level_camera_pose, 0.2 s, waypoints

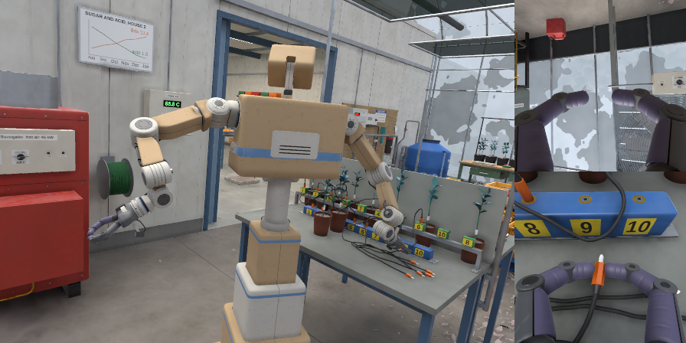R 740 598 1495, 65 57 50, 61 1 -80, 7, tips 0 -13 128, 0 11 129. L -456 413 926, -76 51 -41, 47 0 -88, 25, tips 0 21 130, 0 -20 131. Base. Camera 625, 2 18 98, 100 -9 0
R685650624565557550561501420007t500500500i500500500 L386603481424551459547500412025t500500500i500500500 B500500500

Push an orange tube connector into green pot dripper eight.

R684650627564557552563501422000t500508496i500486491 Li500499500 B500500489
